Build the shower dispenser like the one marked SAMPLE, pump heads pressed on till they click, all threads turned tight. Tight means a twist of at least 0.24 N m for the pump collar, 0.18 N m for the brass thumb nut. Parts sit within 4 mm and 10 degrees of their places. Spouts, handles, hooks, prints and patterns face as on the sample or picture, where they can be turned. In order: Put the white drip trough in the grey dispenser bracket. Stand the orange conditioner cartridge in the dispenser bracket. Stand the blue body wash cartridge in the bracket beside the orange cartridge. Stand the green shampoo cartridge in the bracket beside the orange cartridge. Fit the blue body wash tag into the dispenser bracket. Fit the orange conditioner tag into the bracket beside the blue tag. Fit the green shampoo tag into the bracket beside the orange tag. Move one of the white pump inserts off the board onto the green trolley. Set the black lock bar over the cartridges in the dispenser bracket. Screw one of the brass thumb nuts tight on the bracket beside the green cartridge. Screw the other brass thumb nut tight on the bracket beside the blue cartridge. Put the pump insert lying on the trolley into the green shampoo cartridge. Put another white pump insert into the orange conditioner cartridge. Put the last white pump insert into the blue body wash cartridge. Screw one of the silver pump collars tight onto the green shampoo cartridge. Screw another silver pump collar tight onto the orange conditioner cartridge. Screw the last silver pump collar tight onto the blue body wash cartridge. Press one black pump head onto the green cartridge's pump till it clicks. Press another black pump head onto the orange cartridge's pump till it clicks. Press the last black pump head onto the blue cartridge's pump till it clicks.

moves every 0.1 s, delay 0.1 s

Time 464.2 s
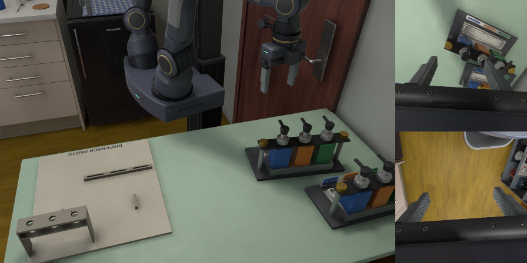C538 R385622605500600500547500412110e455556639 L556623452501600499589500545080e494553499

done
